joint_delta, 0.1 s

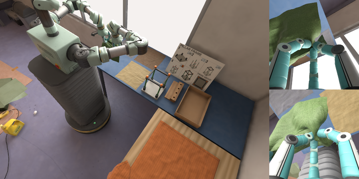R joints 98 43 -94 130 -133 104 24, 442 -168 1030, 27 0 -96, -83 -50 -23, 5, tips 0 -3 144, 14 8 144, -10 6 143. L joints 96 12 -92 114 115 -110 49, 440 -18 1030, 27 0 -96, -1 100 0, 6, tips 0 6 145, 14 -8 144, -9 -7 144. Torso joints 409. Base. Camera -296 -799 1875, 46 26 -85, 59 -81 7

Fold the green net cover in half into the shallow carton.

R515467513497478509535495t500502499i498499499m502499499 L517539509528486490479494t500496498i499500500m503503498 B500500500
